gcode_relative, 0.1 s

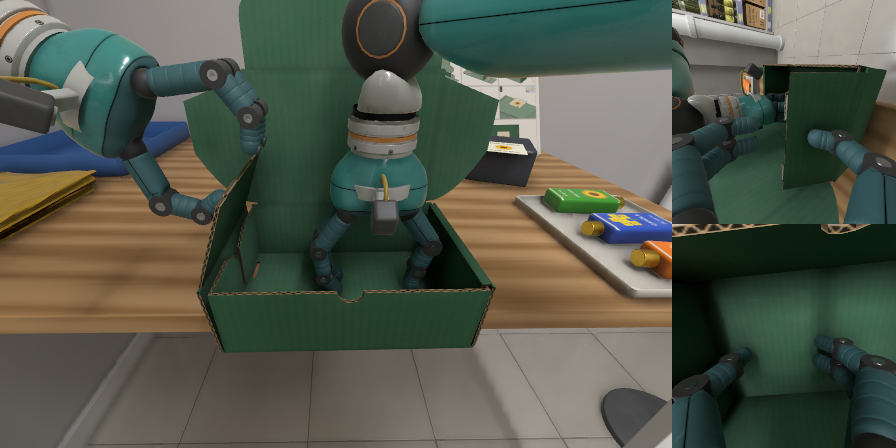R 459 -41 18, 0 0 -100, 2 100 0, 68, tips 0 -45 145, 12 41 145, -12 40 145. L 441 78 147, 3 -82 -57, -1 57 -82, 47, tips 0 32 130, 12 -31 131, -12 -32 131. Base. Head 0 30. Camera 198 0 240, 87 0 -50, 0 -100 0

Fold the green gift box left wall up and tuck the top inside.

T1 G91 G1 X0.0 Y0.0 Z0.0 A0.0 B0.0 C0.0 S67.5
T2 G91 G1 X-1.0 Y23.2 Z-2.6 A-2.1 B0.0 C0.0 S47.8
